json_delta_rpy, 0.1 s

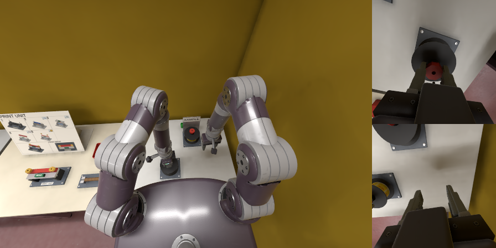R 359 -166 181, 0 0 -100, 8 -100 0, 54. L 309 73 115, 0 -1 -100, -99 -12 0, 34. Base. Camera 15 -7 908, 58 -5 -82, -8 -100 0

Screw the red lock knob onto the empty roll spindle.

{"left": {"rotation": {"roll": 0.1, "pitch": 0.0, "yaw": -10.8}, "grip": 0.27}}
